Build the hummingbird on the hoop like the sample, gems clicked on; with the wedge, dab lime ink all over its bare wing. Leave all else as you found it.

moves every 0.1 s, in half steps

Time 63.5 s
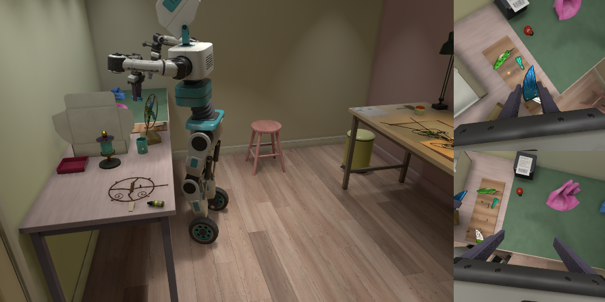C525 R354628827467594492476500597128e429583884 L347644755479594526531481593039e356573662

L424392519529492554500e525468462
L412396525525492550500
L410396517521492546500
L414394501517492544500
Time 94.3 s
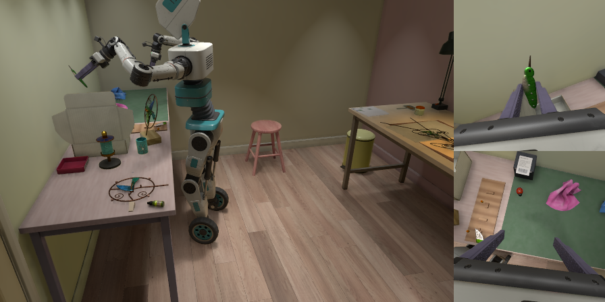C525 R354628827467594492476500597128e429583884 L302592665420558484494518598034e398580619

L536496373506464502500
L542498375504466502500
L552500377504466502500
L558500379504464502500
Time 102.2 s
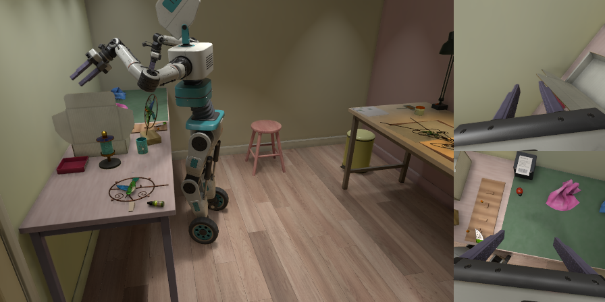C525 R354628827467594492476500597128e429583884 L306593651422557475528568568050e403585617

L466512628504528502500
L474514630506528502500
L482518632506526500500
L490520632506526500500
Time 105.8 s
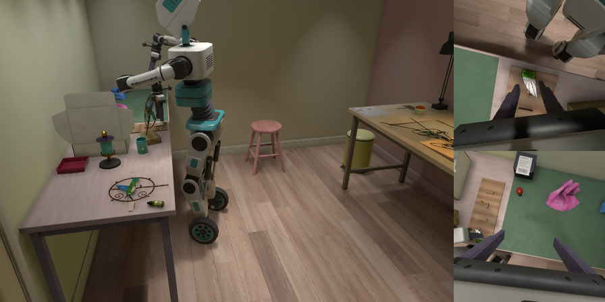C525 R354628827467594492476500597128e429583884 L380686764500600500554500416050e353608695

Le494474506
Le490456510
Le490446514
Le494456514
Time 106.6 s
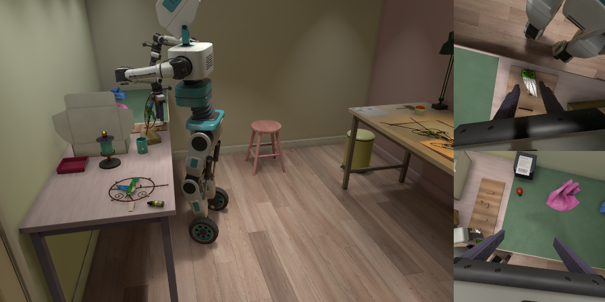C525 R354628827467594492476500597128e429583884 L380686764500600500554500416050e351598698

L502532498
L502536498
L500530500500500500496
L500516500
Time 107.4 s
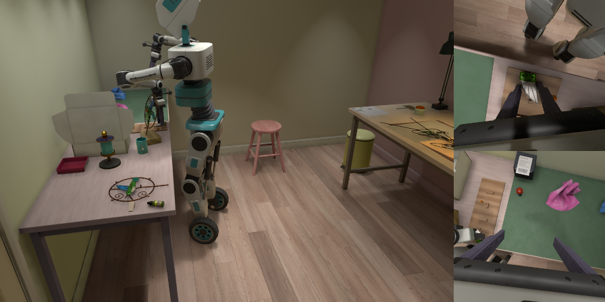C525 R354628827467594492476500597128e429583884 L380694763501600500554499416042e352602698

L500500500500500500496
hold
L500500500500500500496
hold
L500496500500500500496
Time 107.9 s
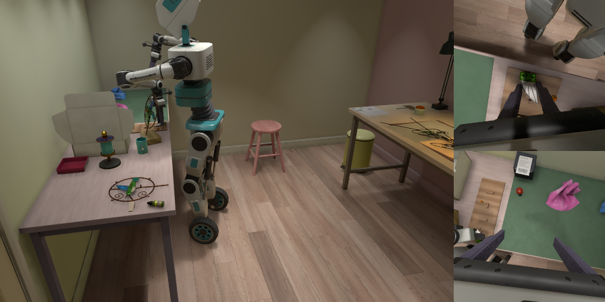C525 R354628827467594492476500597128e429583884 L380693763501600500554499416039e352602698

L500478500
L500454500e494468496
L500422492e492450488
L500396480502498500500e492434470
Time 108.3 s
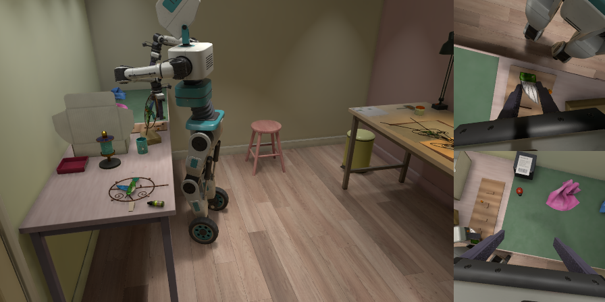C525 R354628827467594492476500597128e429583884 L380680762500600500554500416039e350596697

L499388462506492504500
L491392452512486510500
L469396466522474516500
L442398489530466520500
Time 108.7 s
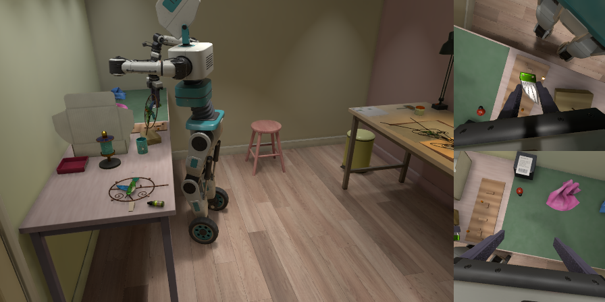C525 R354628827467594492476500597128e429583884 L375656755490599513565517426039e351581681

L418410517532464522500
L399422536532466522500
L389428538532468522500
L388426526534470525500e515486460
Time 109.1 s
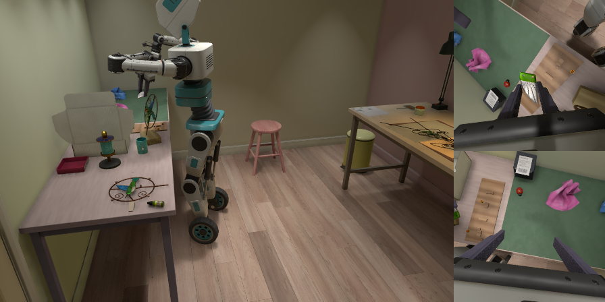C525 R354628827467594492476500597128e429583884 L353639762468590531576544451039e353576669

L388424508534468527500e517490452
L388422490532468526500e521494448
L392426470528468526500
L399428452526468524500
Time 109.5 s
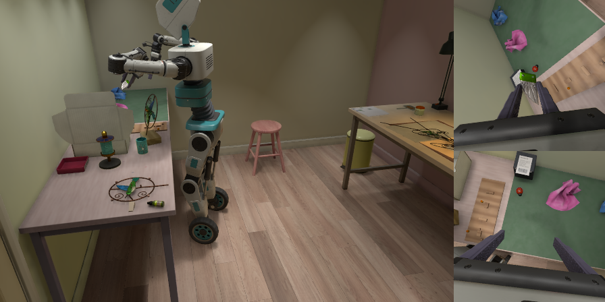C525 R354628827467594492476500597128e429583884 L329622758444573539573566483039e358574658

L407434433520468520500
L415442417514468516500
L423446405510468514500
L436452395506470510500e543496443
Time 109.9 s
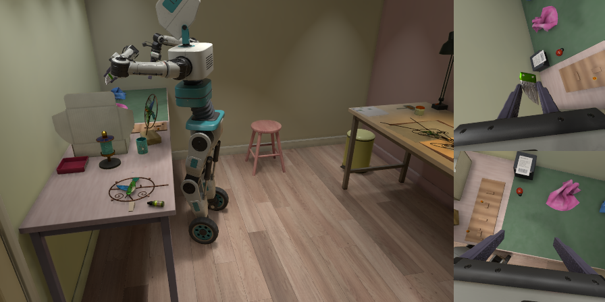C525 R354628827467594492476500597128e429583884 L311610739427561531566575507039e365576645

L446458387504470508500e545496447
L456464381502470506500e547500449
L464468377498472504500e549502453
L472470374494474504500e551504455
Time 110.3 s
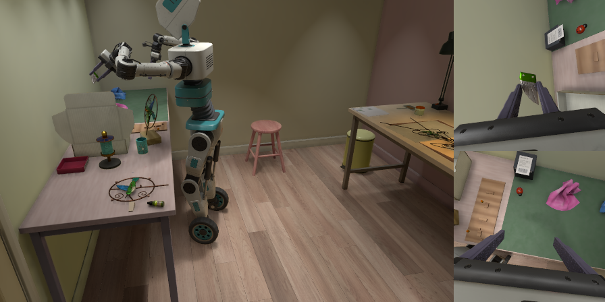C525 R354628827467594492476500597128e429583884 L301602713420558515560577521039e376575633

L482474372490476502500
L490476370488478500500
L498480370488478500500
L504482370490476500500
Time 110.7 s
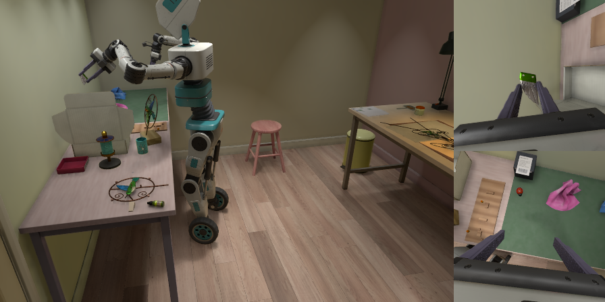C525 R354628827467594492476500597128e429583884 L300597684419558497556579524039e388578624

L512482368490476500500
L518484370488478500500
L528486372488478498500
L534488372488476498500
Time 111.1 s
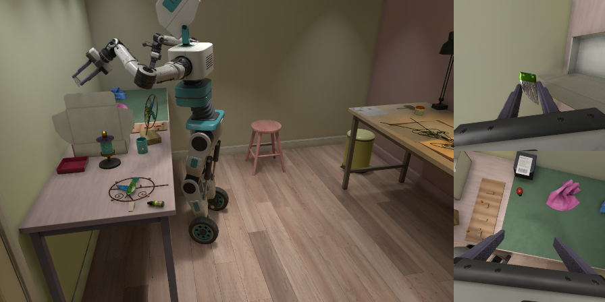C525 R354628827467594492476500597128e429583884 L304593655421558478552581527039e401582618

L542492375490476496500
L548494377490476496500
L556496379492474496500
L564498383492474496500e558528491
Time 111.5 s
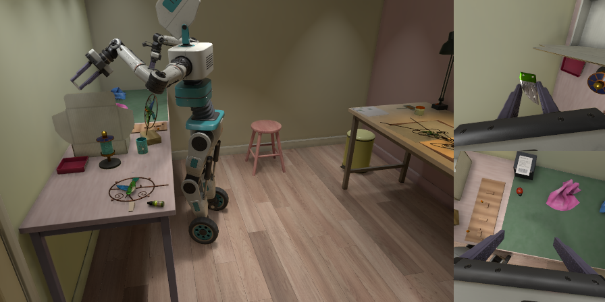C525 R354628827467594492476500597128e429583884 L315592628429558461549581531039e414587614

L570502387492474496500e560532495
L576506391494474496500e562534497
L582512397496472498500e564532501
L585518403498470498500e568532503
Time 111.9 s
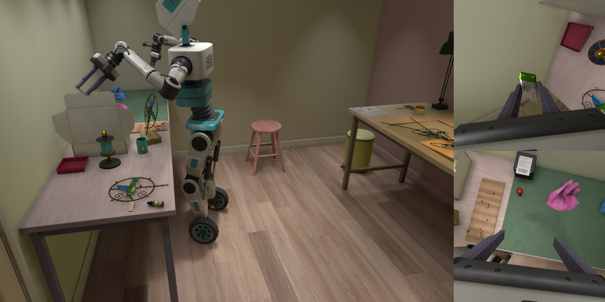C525 R354628827467594492476500597128e429583884 L332594605439558445544582537039e428594613

L589524409500470500500e570532509
L593534415502470502500e576534515
L597548425506466504500e576538521
L597560437512462508500e572538527
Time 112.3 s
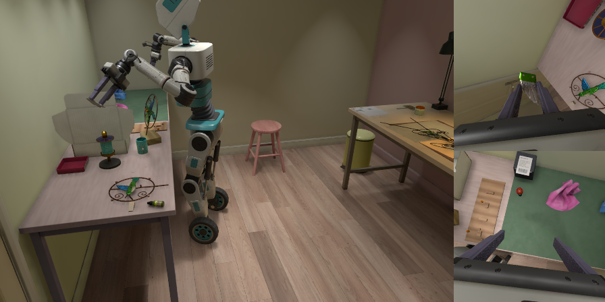C525 R354628827467594492476500597128e429583884 L353603587453558434531581549039e445602616

L595572457522458512500e566538529
L594586479532456512500e556538531
L592596505540456509500e542536529
L586600525548458505500e538518525
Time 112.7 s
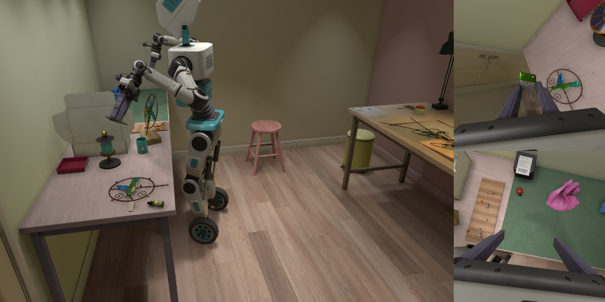C525 R354628827467594492476500597128e429583884 L373622584469572438504566575039e458611623

L577602539554458499500e544484517
L569604541558460495500e542458511
L552604515558458493500e516466498
L532604484556458493500e486468484
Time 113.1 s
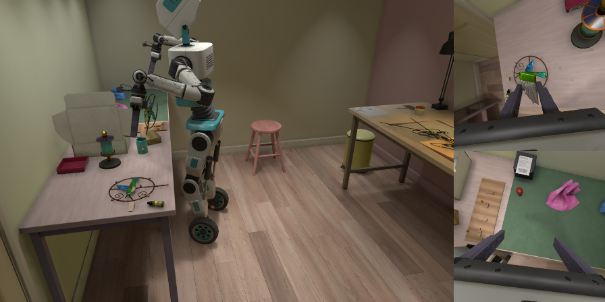C525 R354628827467594492476500597128e429583884 L387645589488594467479530593039e466606625

L517602456552458493500
L513600440544460493500
L509598436532468492500
L507594440522478492500e438508477
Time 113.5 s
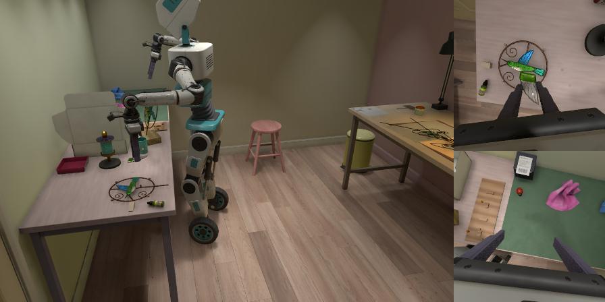C525 R354628827467594492476500597128e429583884 L390668577500600497454502589039e455603619

L503580452510488496500
L501564466502496500500
L500556480
L500552486
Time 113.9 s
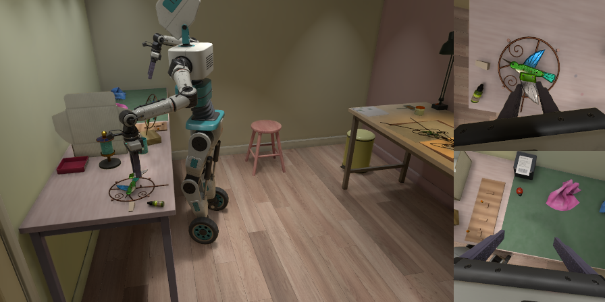C525 R354628827467594492476500597128e429583884 L390682570501600501451500587039e448605617

L500546492
L500540496
L500522498
L500506500
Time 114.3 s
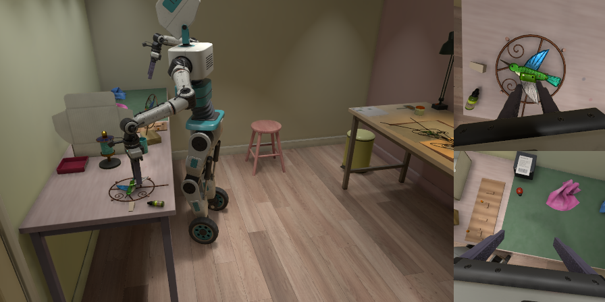C525 R354628827467594492476500597128e429583884 L390689569500600500451500587039e446607617

hold
hold
L500506500
L498512500
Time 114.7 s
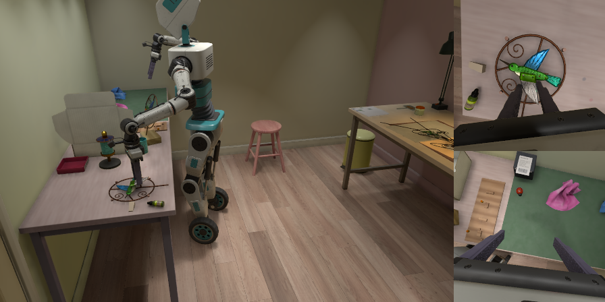C525 R354628827467594492476500597128e429583884 L390690570500600500451500587039e446607617

L498512500
L500512500
L500514500
L502518500
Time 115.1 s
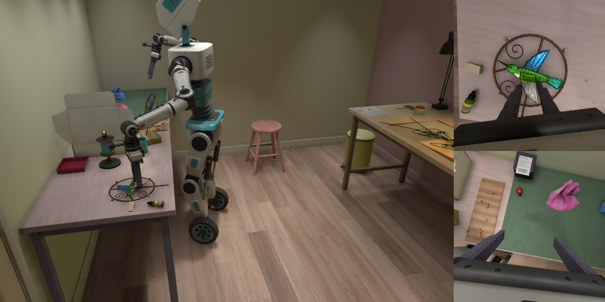C525 R354628827467594492476500597128e429583884 L390693570500600500451500587039e445608617

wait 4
L500500500500500500510
L500500500500500500508
hold
hold
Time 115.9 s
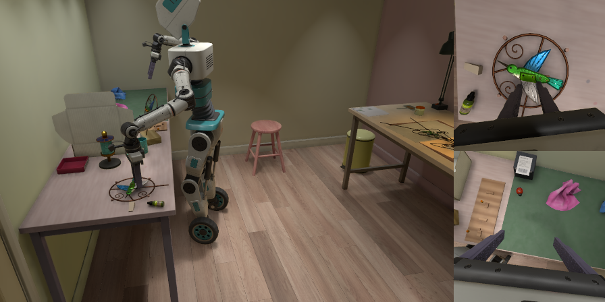C525 R354628827467594492476500597128e429583884 L390694569500600500451500587040e445608617

hold
hold
L500496500e502504502
L500478500e506500502
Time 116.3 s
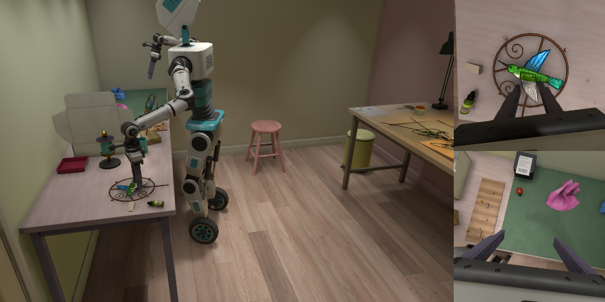C525 R354628827467594492476500597128e429583884 L390693570500600500451500587047e445608617

L496454504e508488498
L486426520e512482498
L469408540500504500500e512482498
L455404557496510500500e508484498
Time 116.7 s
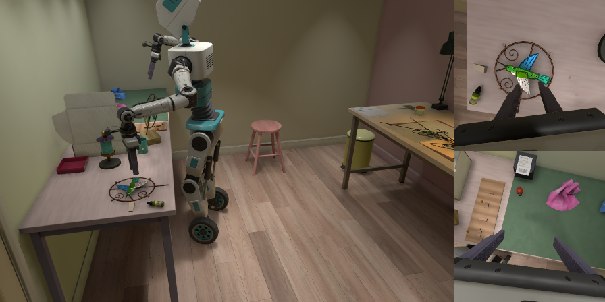C525 R354628827467594492476500597128e429583884 L385676575500600499453501588047e448605617

L445408567492516502500
L439410569484524506500
L435410569476530510481
L431408565466534515500e502496500
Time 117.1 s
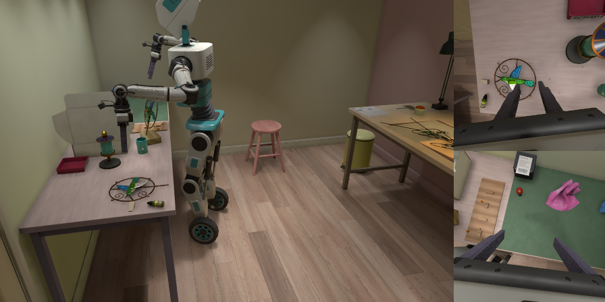C525 R354628827467594492476500597128e429583884 L372656590492598484470513595047e449602617

L425406557460536519500e496498498
L415408541458534523500e482492494
L402408527458534523500e466490489
L392412518462534523500e454488487
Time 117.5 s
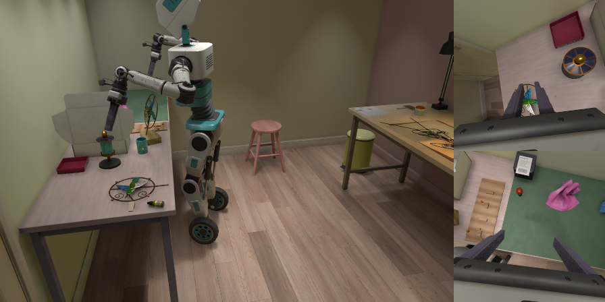C525 R354628827467594492476500597128e429583884 L352635599469585458490541591028e446601616

L388414518468532524500
L392416528472532522500
L397416540476532518500
L405416555482530512500
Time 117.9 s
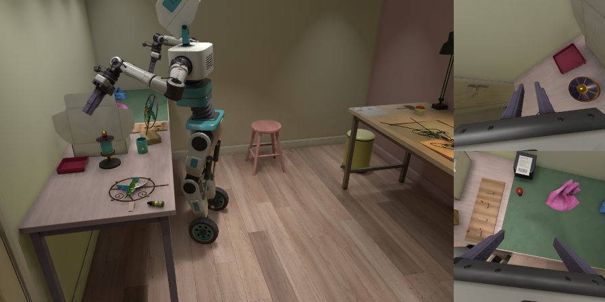C525 R354628827467594492476500597128e429583884 L329616606447570453504558581028e433595613

L415418567488530508500
L427420579492532502500
L435422589494532500500
L438434601494532498500
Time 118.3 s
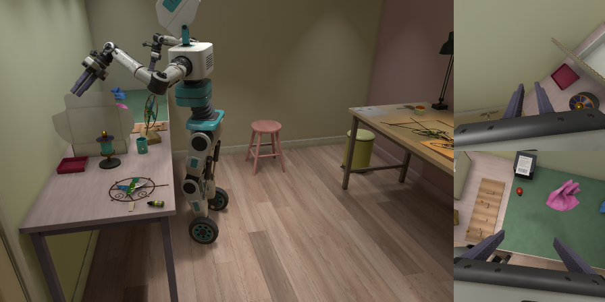C525 R354628827467594492476500597128e429583884 L313599625436567463522563575028e416588613

L440448609492534496500
L444470617494536498500
L450492623494536498500
L456512625496534500500e450476521
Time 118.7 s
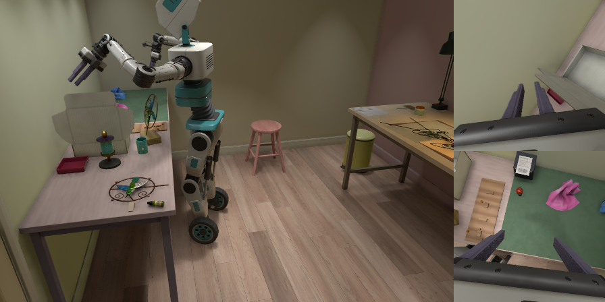C525 R354628827467594492476500597128e429583884 L302594651429567477542566562028e400581618

L464530627498534500500e458476521
L472538628498532500500e456484523
L480544630498532500500
L486546630498532500500
